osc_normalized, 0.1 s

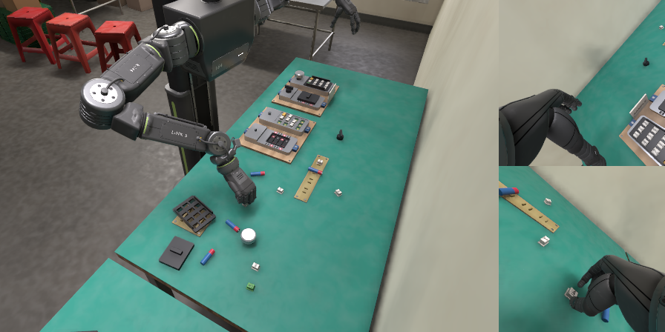R 448 -323 30, 0 0 -100, 100 -4 0, 10, tips 13 23 104, 13 55 105, 5 36 62, -8 34 55, -18 33 50. L 328 464 264, 0 0 -100, -100 0 0, 81, tips 13 10 103, 18 -89 104, 3 -90 105, -11 -90 102, -24 -88 86. Base. Camera 811 -768 763, -43 55 -72, 79 62 0

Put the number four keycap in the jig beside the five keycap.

[0.000, -0.001, -0.017, 0.000, 0.000, 0.000, 0.74, 0.000, 0.000, 0.000, 0.000, 0.000, 0.000, 0.000, 0.000, 0.000, 0.000, 0.000, 0.000, 0.000, 0.000, 0.000, 0.000, 0.000, 0.000, 0.000, 0.000, 0.000, -1.00, 0.000, 0.000, 0.000, 0.000, 0.000, 0.000, 0.000, 0.000, 0.000, 0.000, 0.000, 0.000, 0.000, 0.000, 0.000, 0.000, 0.000, 0.000]
